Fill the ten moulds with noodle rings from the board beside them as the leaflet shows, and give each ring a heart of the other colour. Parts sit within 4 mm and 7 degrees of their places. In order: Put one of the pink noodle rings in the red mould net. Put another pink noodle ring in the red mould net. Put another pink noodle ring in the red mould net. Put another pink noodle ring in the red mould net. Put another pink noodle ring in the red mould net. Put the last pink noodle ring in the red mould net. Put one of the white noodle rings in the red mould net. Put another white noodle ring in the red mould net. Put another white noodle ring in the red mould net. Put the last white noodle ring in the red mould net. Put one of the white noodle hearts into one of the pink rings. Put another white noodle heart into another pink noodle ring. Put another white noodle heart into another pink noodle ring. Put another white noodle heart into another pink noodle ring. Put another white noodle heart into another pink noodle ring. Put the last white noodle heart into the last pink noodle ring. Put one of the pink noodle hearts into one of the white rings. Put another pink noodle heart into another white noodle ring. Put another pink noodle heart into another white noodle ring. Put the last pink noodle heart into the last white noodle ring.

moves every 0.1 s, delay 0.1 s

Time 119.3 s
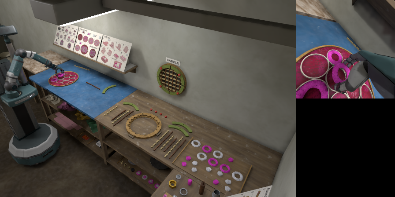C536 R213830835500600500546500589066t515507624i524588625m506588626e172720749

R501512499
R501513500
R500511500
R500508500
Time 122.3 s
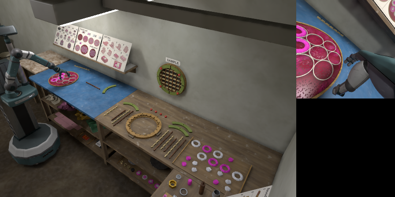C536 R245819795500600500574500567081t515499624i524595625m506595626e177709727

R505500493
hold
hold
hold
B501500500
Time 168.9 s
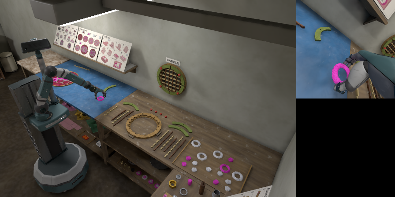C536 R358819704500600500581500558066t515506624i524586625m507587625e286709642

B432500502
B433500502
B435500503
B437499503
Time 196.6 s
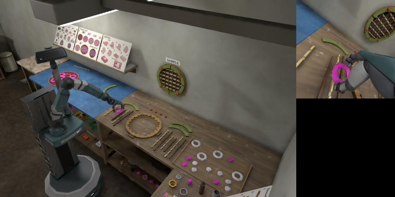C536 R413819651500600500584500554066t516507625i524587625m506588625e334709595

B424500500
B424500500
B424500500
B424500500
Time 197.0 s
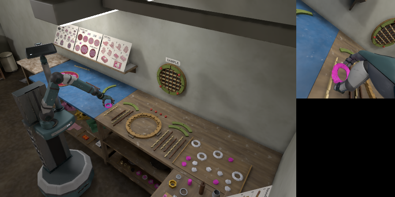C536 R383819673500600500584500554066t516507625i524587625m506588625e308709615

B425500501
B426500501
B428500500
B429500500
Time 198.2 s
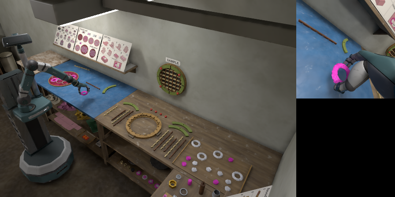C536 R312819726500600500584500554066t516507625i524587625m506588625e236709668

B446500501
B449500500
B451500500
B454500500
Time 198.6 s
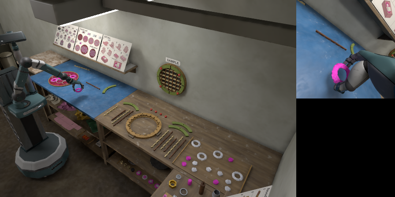C536 R294819739500600500584500555066t516507625i524587625m506588625e218709682

B457500500
B461500500
B464500500
B467500501
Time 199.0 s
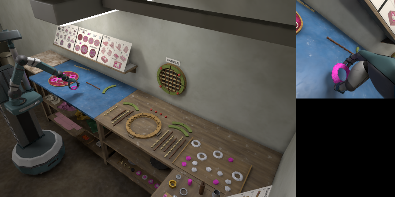C536 R281819749500600500584500555066t516507625i524587625m506588625e204709692

B471500501
B474500500
B477500500
B481500500
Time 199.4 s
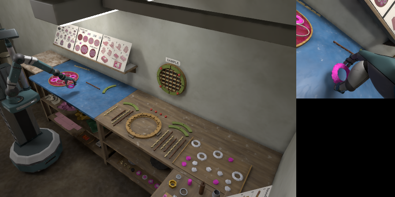C536 R273819755500600500584500555066t516507625i524587625m506588625e194709699

B485500500
B488500500
B491500500
B495500500
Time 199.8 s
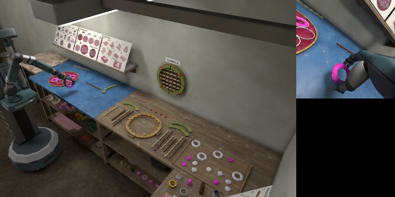C536 R268819759500600500584500555066t516507625i524587625m506588625e190709703

hold
hold
hold
hold
R498500504500499500500
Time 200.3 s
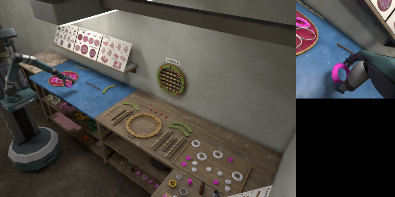C536 R268819759500600500584500555066t516507625i524587625m506588625e189709703

R495501508500498500500
R490502515500496500500
R486503523500494500500
R482504531500492500500
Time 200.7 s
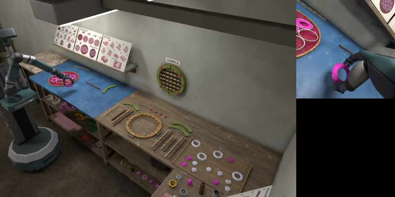C536 R265819764500600500581500558066t516507625i524587625m506588625e189710705

R478505537500491500500
R475505541501491500500
R474505543501490500500
R473505544500490500500
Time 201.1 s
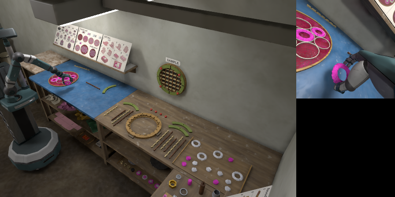C536 R255822779500600500573500569066t516507625i524587625m506588625e188712712

R473506543500491500500
R475507541501492500500
R477508537501492500500
R481510530500494500500t500510500i500495500m499495499
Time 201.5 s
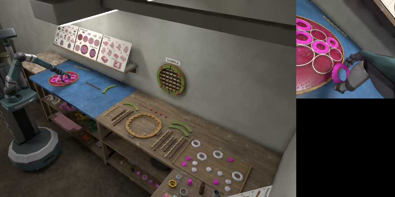C536 R245824797500600500563500578066t516507625i524587625m506588625e187716720

R485510523500495500500
R490509514
R494508507501499500500
hold
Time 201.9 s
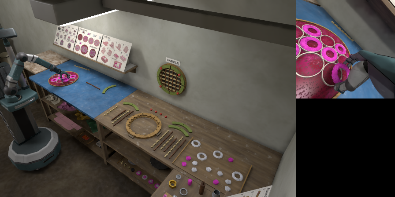C536 R239829805500600500558500582066t515506625i524587625m506588625e187719725

hold
hold
R499501501
R498502503500499500500
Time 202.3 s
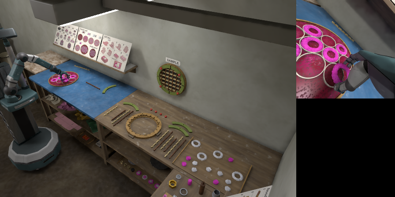C536 R239830806500600500558500582066t515506625i524587625m506588625e187719725

R497504504
R496507504500499500500
R496509505500499500500
R497511505500499500500
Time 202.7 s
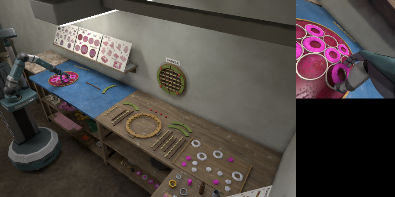C536 R237833808500600500556500583066t515506625i524587625m506588625e188720727

R498511503
R499509501
R499506501
R499504500
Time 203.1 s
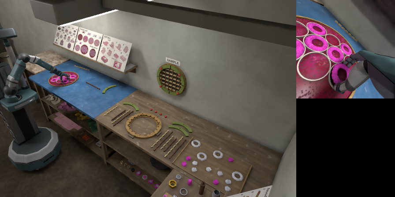C536 R237836808500600500556500583066t515506625i524587625m506588625e189723729

hold
hold
hold
R501500499
hold
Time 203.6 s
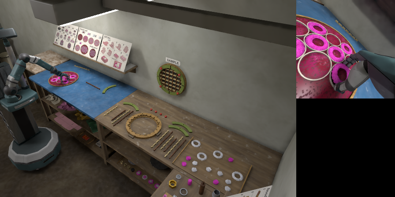C536 R237837808500600500556500583066t515506625i524587625m506588625e189723729

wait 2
R500499499t500505500i500497500m500498500
R500498499t499500500i500499500m500499500
R500496500t500498500i500502500m500502500
R500494500t500496500i500505500m500504500
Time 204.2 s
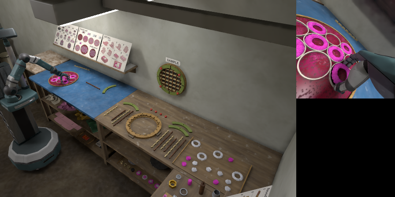C536 R237836808500600500556500583068t515505624i524588625m506588625e189722729

R500492500t500494500i500508500m500507500
R500489499i500506500
R501482498t500497500i500503500m500503500
R503475494500501500500
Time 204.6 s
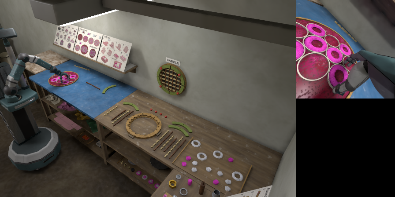C536 R237832808500600500556500583081t515499624i524595625m506595625e187720727

R509472484500503500500i500499500
R516473473500506500500
R520480464500508500500
R523488459500509500500
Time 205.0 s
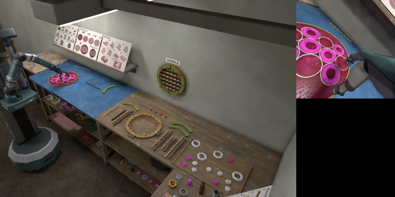C536 R242821799500600501561499579081t515499624i524594625m506595625e185713717

R525495457499509500500
R526498457499509500500
R525500458499509500500
R523500461500509500500
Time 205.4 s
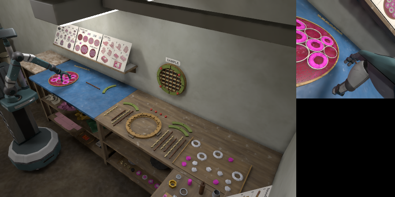C536 R253819782500600500571500570081t515499624i524594625m506595625e186710710

R519500468500507500500
R515500474499505500500
R511500481499504500500
R508500488500503500500
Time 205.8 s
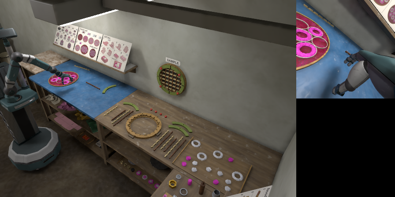C536 R260819769500600500578500563081t515499624i524594625m506595625e187709706

R504500494
hold
hold
hold
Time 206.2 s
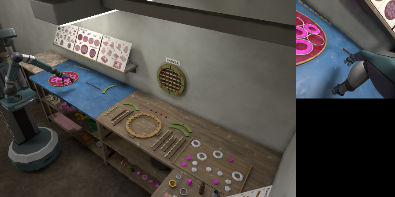C536 R262819767500600500579500561081t515499624i524594625m506595625e188709705

hold
B503500500
B507500500
B512500500
B515500500
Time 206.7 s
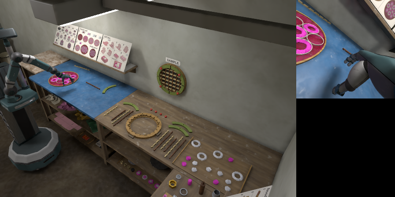C536 R263819766500600500579500561081t515499624i524594625m506595625e190709704

B519500500
B522500500
B526500500
B530500500
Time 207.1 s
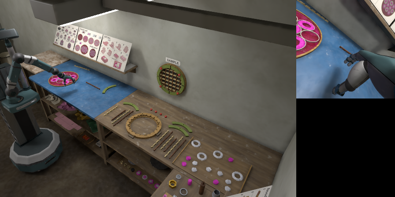C536 R271819760500600500579500561081t515499624i524594625m506595625e198709698

B533500500
B537500500
B540500500
B543500501
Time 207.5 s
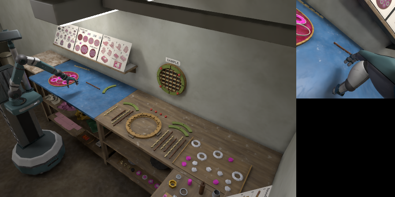C536 R284819751500600500579500561081t515499624i524594625m506595625e210709689

B546500501
B550500500
B553500500
B555500500
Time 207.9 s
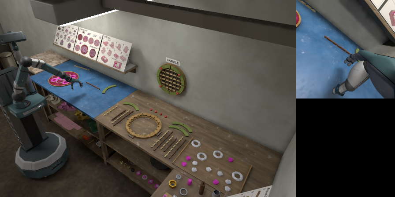C536 R299819740500600500579500561081t515499624i524594625m506595625e227709676

B557500500
B560500500
B562500501
B565500501
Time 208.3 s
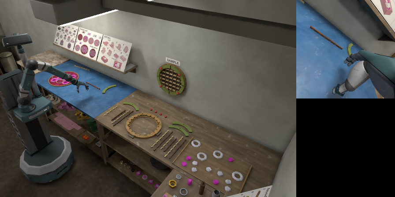C536 R322819723500600500579500561081t515499624i524594625m506595625e248709661

B566500500
B568500500
B570500500
B572500500
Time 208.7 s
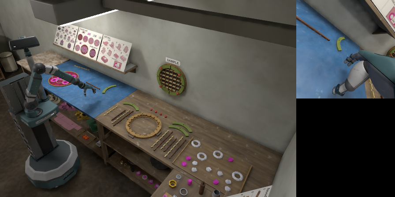C536 R346819706500600500579500561081t515499624i524594625m506595625e272709644

B573500500
B574500501
B575500501
B575500500
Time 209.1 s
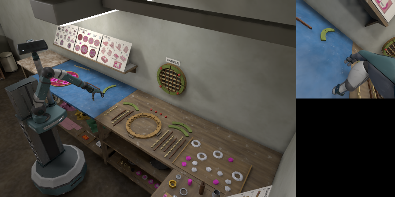C536 R372819687500600500579500561081t515499624i524594625m506595625e298709625

B576500500
B576500500
B576500501
B576500501
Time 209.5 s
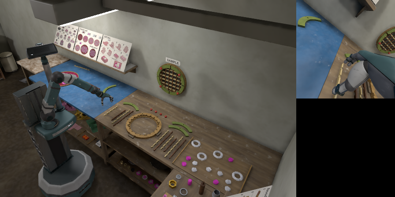C536 R395819670500600500579500561081t515499624i524594625m506595625e325709605

B577500501
B576500500
B575500500
B574500500
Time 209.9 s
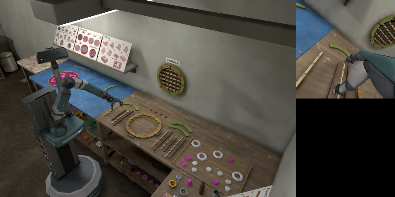C536 R422819650500600500579500561081t515499624i524594625m506595625e352709586

B573500500
B572500500
B571500500
B569500501
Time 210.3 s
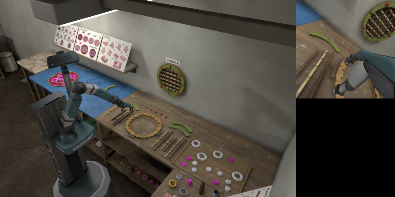C536 R447819632500600500579500562081t515499624i524594625m506595625e377709567

B567500501
B565500500
B563500500
B561500500
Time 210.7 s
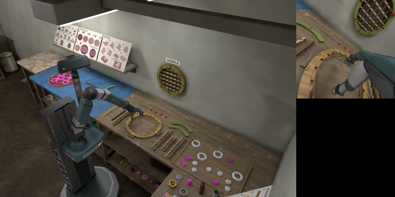C536 R474819613500600500579500562081t515499624i524594625m506595625e400709550

B559500500
B556500500
B553500501
B550500501
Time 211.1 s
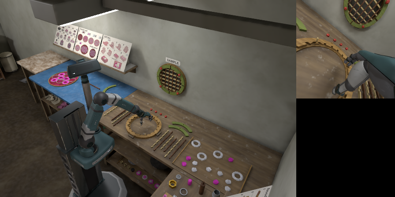C536 R491819600500600500579500562081t515499624i524594625m506595625e420709536

B548500500
B545500500
B541500500
B538500500
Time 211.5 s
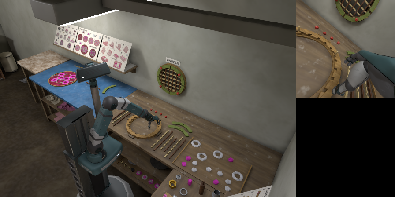C536 R508819588500600500579500562081t515499624i524594625m506595625e436709525

B534500500
B531500500
B527500500
B524500500
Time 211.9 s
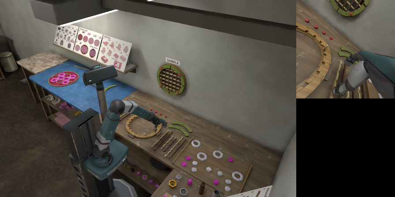C536 R519819580500600500579500562081t515499624i524594625m506595625e447709516

B520500500
B516500500
B513500500
B509500500
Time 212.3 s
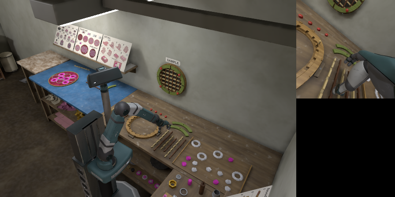C536 R526819575500600500579500562081t515499624i524594625m506595625e453709512

B505500500
hold
hold
hold
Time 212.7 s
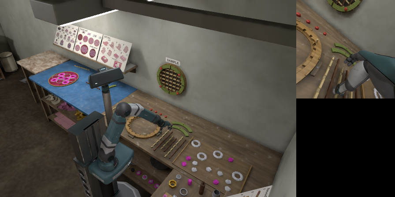C536 R528819574500600500579500562081t515499624i524594625m506595625e454709511

R505500498500501500500
R512501496500502500500
R522502493500503500500
R532503490500505500500
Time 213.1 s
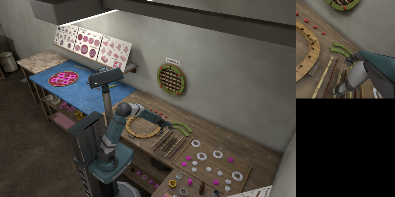C536 R533819573500600500580500560081t515499624i524594625m506595625e457711512

R543503487500507500500
R549504485500508500500
R552505483500508499500
R554505482500507499500
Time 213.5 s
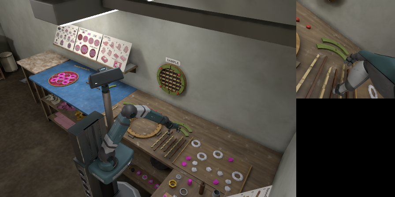C536 R553821567499600500586501550081t515499624i524594625m506595625e468717513

R555505482500507499500
R554505482500507499500
R552506483500506499500
R549507484500505499500
